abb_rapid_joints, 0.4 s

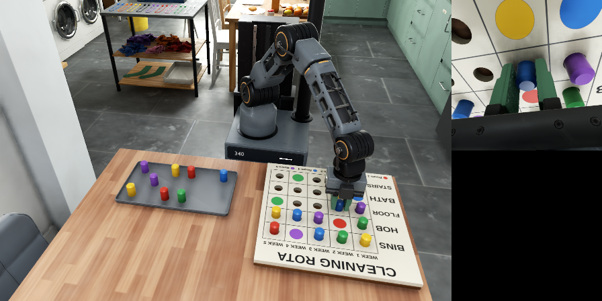R joints -34 34 91 0 55 33, 473 282 978, 0 0 -100, -3 100 0, 23. Torso joints 525. Base. Camera 1215 131 1665, -79 -18 -59, -21 98 -1
MoveAbsJ [-34.4,33.8,91.2,-0.1,55.1,32.8], vmax, fine, tool0;
g_MoveTo 22.7;
Set_torso [524.7];
Set_base [0.0,0.0,0.0];

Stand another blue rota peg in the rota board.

g_MoveTo 37.7;
